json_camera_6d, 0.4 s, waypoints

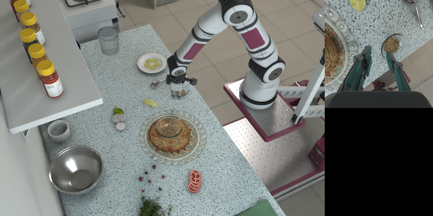R 71 -71 1561, 5 41 91, 17 -90 40, 34. Camera 1249, -1 -63 -78
{"arm": {"position": [0.071, -0.071, 1.561], "rotation": [-0.984, -0.134, 0.116, 0.170, -0.903, 0.395], "gripper": 0.034}}

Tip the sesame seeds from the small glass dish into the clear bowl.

{"arm": {"position": [0.077, -0.058, 1.610], "rotation": [-0.984, -0.134, 0.117, 0.170, -0.903, 0.395], "gripper": 0.034}}
